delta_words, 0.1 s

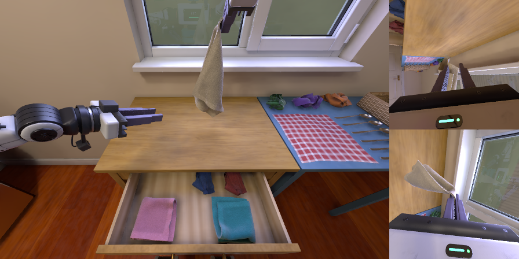R 87 62 476, 0 67 74, 0 -74 67, 3. L -135 289 361, 67 41 62, -68 1 73, 33. Base. Head 0 45. Camera 1290, 0 71 71, 100 0 0

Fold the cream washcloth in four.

R right 0 tipaway 0 close 1 L right 5 up 13 away 14 tipaway 1 cw 6 B500500500
